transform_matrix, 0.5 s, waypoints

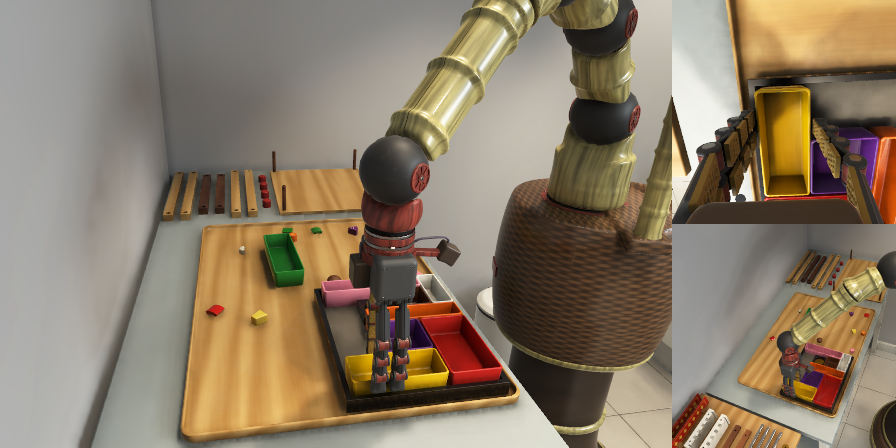R 440 564 919, 0 0 -100, 33 -94 0, 66. Base. Camera 422 1164 1379, 13 -91 -39, -99 -15 3
matrix: 0.944 0.331 -0.002 0.440 0.331 -0.944 -0.004 0.564 -0.004 0.003 -1.000 0.919; gripper: 0.066
base: 0.000 0.000 0.000

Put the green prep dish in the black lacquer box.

matrix: 0.965 0.263 0.003 0.457 0.263 -0.965 -0.004 0.538 0.002 0.005 -1.000 0.950; gripper: 0.072
